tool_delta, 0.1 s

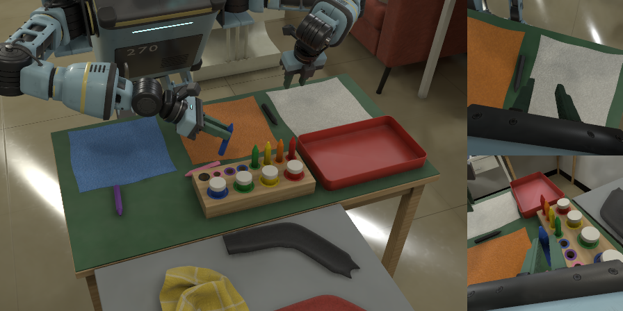R -10 841 1031, 85 52 4, 7 -3 -100, 15. L 183 861 1277, -12 94 32, 94 1 35, 37. Base. Camera 1731, 1 67 75, 100 -1 0

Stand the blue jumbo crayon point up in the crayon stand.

R517518508493516505494 L500500500 B500500500
